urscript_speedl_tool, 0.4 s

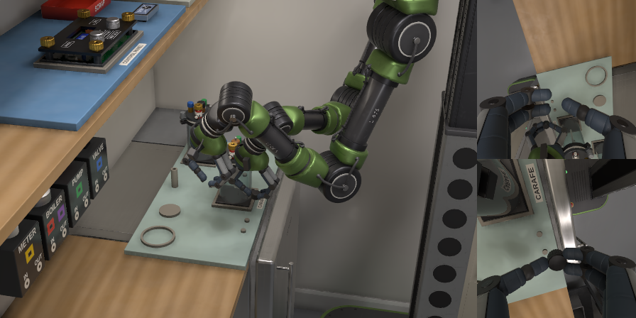R 50 1005 1594, 11 99 -4, 94 -12 -33, 18, tips 0 -19 129, 12 17 131, -12 16 130. L -66 870 1440, 0 100 0, -86 -1 52, 13, tips 0 16 129, 12 -15 131, -12 -15 130. Base. Camera 1117, 0 49 87, 100 0 0

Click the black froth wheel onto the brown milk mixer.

speedl(in_tool([0.102, -0.060, -0.182, -0.04, 0.04, -0.33]), a=5) # right
rq_move(250) # right
set_thumb([0.000, 0.004, -0.003]) # right
set_index([0.000, -0.002, 0.001]) # right
set_middle([0.000, -0.004, -0.001]) # right
speedl(in_tool([0.000, 0.000, 0.000, 0.00, 0.00, 0.00]), a=5) # left
rq_move(228) # left
set_thumb([0.000, 0.000, 0.000]) # left
set_index([0.000, 0.000, 0.000]) # left
set_middle([0.000, 0.000, 0.000]) # left
set_base([0.000, 0.000, 0.000])
